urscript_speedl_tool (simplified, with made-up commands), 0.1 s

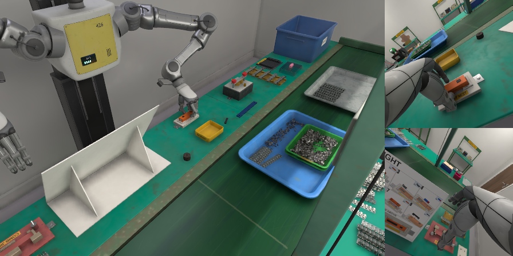R -473 502 523, 0 100 0, 76 0 -65, 104, tips 9 -10 133, 25 112 135, 7 113 135, -11 113 131. L -19 765 1059, 1 100 -9, -78 7 63, 16, tips 16 -28 122, 17 -73 124, 7 -47 78, -11 -44 70. Base. Camera 1552, 0 62 78, 100 0 0

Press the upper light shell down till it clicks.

right: speedl(in_tool([0.000, 0.000, 0.000, 0.00, 0.00, 0.00]), a=5)
right: rq_move(0)
right: set_thumb([0.000, 0.000, 0.000])
right: set_index([0.000, 0.000, 0.000])
right: set_middle([0.000, 0.000, 0.000])
right: set_ring([0.000, 0.000, 0.000])
left: speedl(in_tool([0.000, 0.000, 0.000, 0.00, 0.00, 0.00]), a=5)
left: rq_move(214)
left: set_thumb([0.000, 0.000, 0.000])
left: set_index([0.000, 0.000, 0.000])
left: set_middle([0.000, 0.000, 0.000])
left: set_ring([0.000, 0.000, 0.000])
set_base([0.000, 0.000, 0.00])
